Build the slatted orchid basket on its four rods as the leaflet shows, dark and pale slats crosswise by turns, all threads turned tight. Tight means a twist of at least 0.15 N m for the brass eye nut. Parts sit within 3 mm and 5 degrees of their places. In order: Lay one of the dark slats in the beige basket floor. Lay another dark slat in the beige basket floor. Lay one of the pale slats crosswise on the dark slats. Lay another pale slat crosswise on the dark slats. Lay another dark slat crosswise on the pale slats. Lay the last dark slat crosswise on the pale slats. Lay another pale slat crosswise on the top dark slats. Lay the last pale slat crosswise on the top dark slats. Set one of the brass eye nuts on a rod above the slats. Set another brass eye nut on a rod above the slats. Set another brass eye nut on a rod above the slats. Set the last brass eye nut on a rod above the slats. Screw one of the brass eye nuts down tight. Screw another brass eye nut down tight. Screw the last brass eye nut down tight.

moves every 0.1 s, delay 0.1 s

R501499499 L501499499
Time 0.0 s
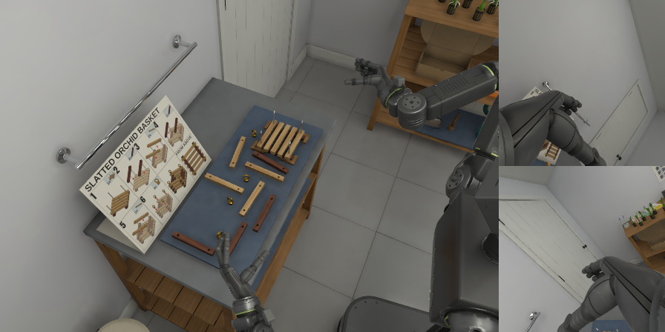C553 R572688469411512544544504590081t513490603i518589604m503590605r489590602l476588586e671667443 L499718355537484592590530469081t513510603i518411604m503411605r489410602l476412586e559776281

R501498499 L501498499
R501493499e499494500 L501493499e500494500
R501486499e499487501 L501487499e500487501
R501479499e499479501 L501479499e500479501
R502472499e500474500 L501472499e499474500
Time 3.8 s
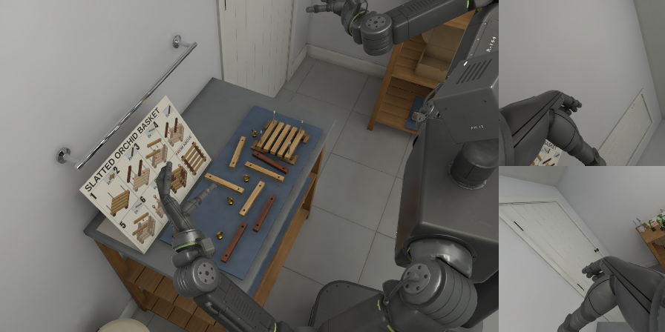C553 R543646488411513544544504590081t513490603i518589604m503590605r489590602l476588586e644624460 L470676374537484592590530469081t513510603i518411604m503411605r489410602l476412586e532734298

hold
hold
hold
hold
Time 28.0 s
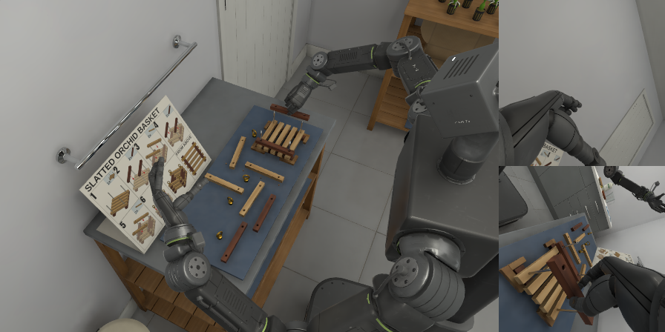C553 R538770514459590517455496411006t514525604i514550606m505538553r492535547l482535543e616693491 L467676376537484592590530469081t513510603i518411604m503411605r489410602l476412586e527734301

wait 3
R500499498
R499499497
hold
hold
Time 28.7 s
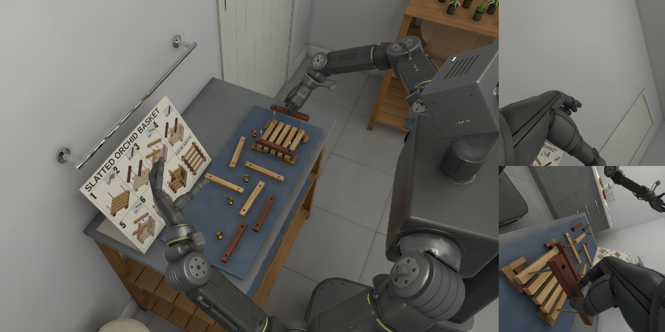C553 R538771513459590517455496411006t514525604i514550606m505538553r492535547l482535543e616693491 L467676376537484592590530469081t513510603i518411604m503411605r489410602l476412586e527734301

hold
hold
R500499498501500501500
R499499498
R499499497501501502500
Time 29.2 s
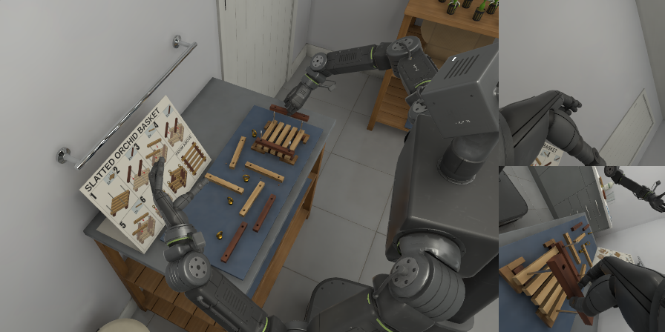C553 R538771513459590517455497411006t514525604i514550606m505538553r492535547l482535543e616693491 L467676376537484592590530469081t513510603i518411604m503411605r489410602l476412586e527734301

R499500498501501502500
hold
R500501498
R500502498
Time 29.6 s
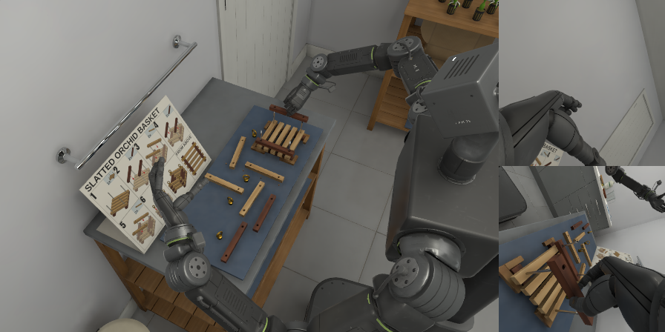C553 R537771513458589518455497411006t514525604i514550606m505538553r492535547l482535543e616693491 L467676376537484592590530469081t513510603i518411604m503411605r489410602l476412586e527734301

R500504498
R500506499
R501506499
R501505499
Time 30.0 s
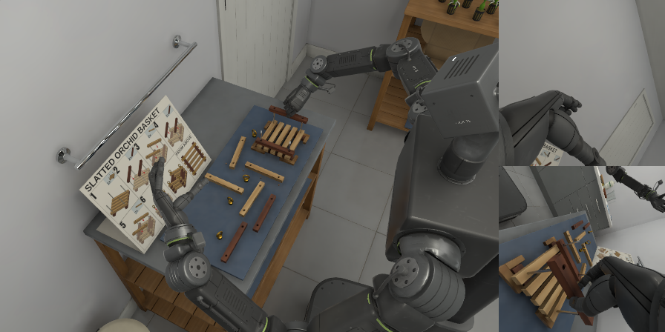C553 R537773513458589518455496411006t514525604i514550606m505538553r492535547l482535543e615694490 L467676376537484592590530469081t513510603i518411604m503411605r489410602l476412586e527734301

R501503499
hold
hold
hold
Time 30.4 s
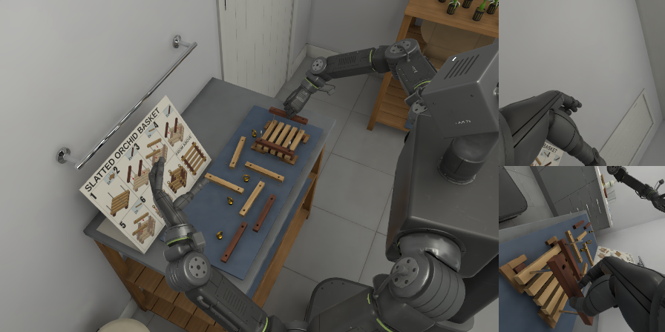C553 R537774513458589518455497411006t514525604i514550606m505538553r492535547l482535543e615695490 L467676376537484592590530469081t513510603i518411604m503411605r489410602l476412586e527734301

R500496499500501499500
R500493499499502498500
R500491500498503497500
R500491500498503497500
hold
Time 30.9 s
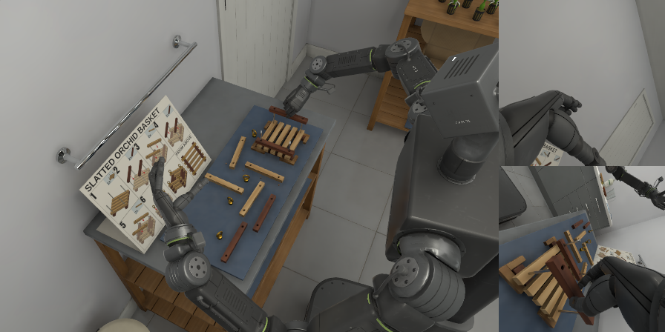C553 R537773513460590518453497412006t514525604i514550606m505538553r492535547l482535543e615695490 L467676376537484592590530469081t513510603i518411604m503411605r489410602l476412586e527734301

R501498499
R501502499
R501504499
R501506499
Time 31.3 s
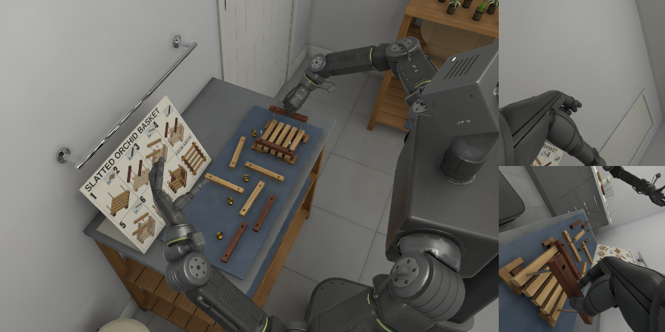C553 R537772513461591518452496413006t514525604i514550606m505538553r492535547l482535543e615694490 L467676376537484592590530469081t513510603i518411604m503411605r489410602l476412586e527734301

R501506499
R501505499
hold
hold
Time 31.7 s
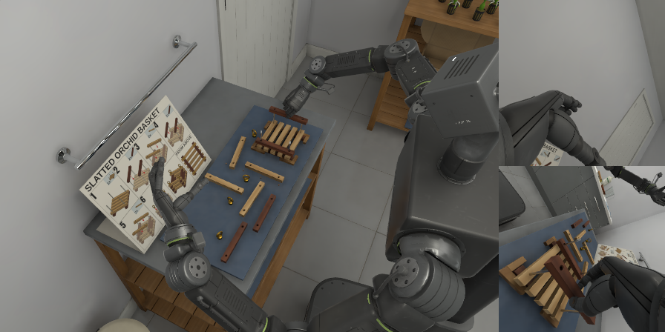C553 R537774513461591518452496413006t514525604i514550606m505538553r492535547l482535543e614696490 L467676376537484592590530469081t513510603i518411604m503411605r489410602l476412586e527734301

hold
R500509498
R500518498499500500500
R500528498499499499500
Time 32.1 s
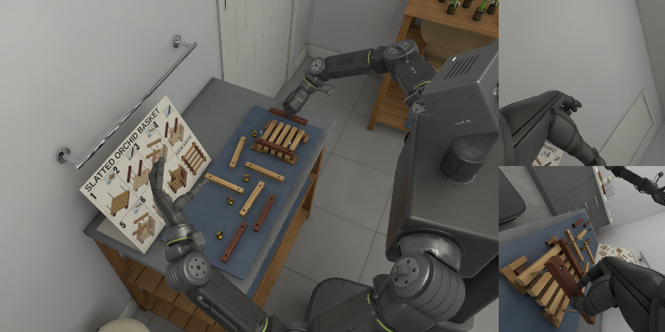C553 R537776513461591517452496413006t514525604i514550606m505538553r492535547l482535543e614696490 L467676375537484592590530469081t513510603i518411604m503411605r489410602l476412586e527734301

R501532499e486530490
R501531499e487531489
R502526499500500499500e489528489
R502516498
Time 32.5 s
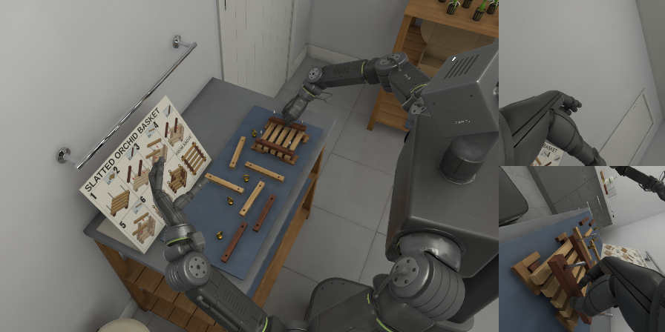C553 R537787513462591516453495412006t514525604i514550606m505538553r492535547l482535543e608707487 L467676376537484592590530469081t513510603i518411604m503411605r489410602l476412586e527734301

hold
R501502498
hold
hold
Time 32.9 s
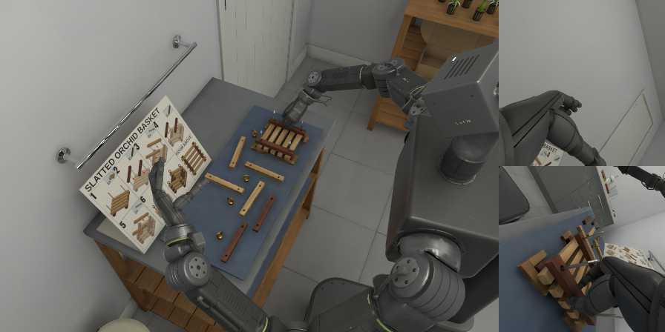C553 R537789513462591516452496412006t514525604i514550606m505538553r492535547l482535543e608709486 L467676375537484592590530469081t513510603i518411604m503411605r489410602l476412586e527734301

Rt504516495i501485494r500501500
Rt502508498i500492498
R500501499t499500500i501500500r500499500
Rt500499500i501501500r500499500
R500501499t500498500i501501500
R501494499t500498500i500502500
R501484499t501497500i500503500
